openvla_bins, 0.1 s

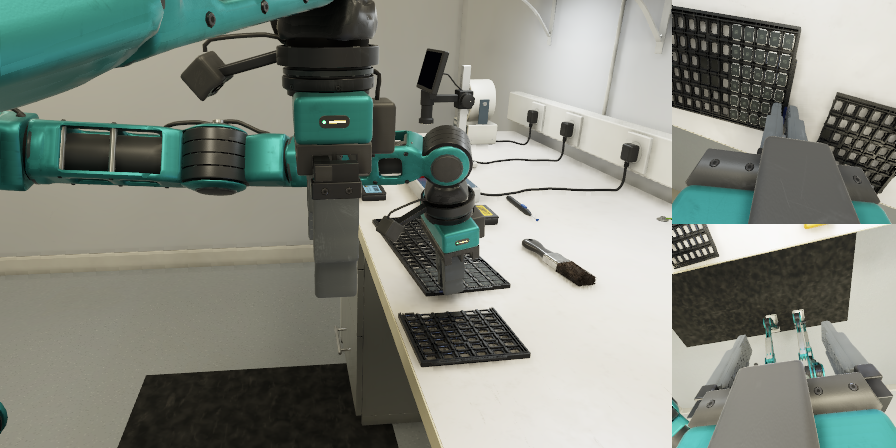R -5 20 408, 0 93 36, 9 36 -93, 94. L 168 84 765, 15 81 56, 19 54 -82, 9. Camera 376, 0 -93 -36

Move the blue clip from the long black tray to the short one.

128 128 128 128 128 128 255 129 129 128 128 128 128 26
